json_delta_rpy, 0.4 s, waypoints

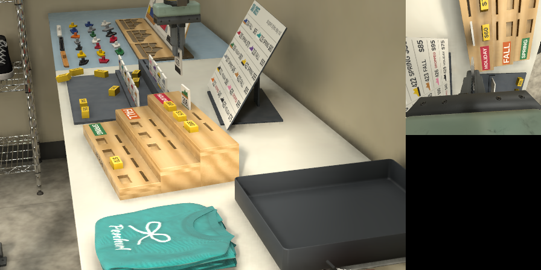R 713 36 208, 0 0 -100, -100 -6 0, 4. Base. Camera 402 -1618 612, 20 91 -35, 97 -23 -2

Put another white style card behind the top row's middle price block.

{"arm": {"position": {"x": -0.6, "y": 1.1, "z": 0.1}, "rotation": {"roll": -0.1, "pitch": 0.0, "yaw": 0.0}, "grip": 0.00}, "base": {"forward": 0.0, "left": -9.5, "turn_left": 0.0}}
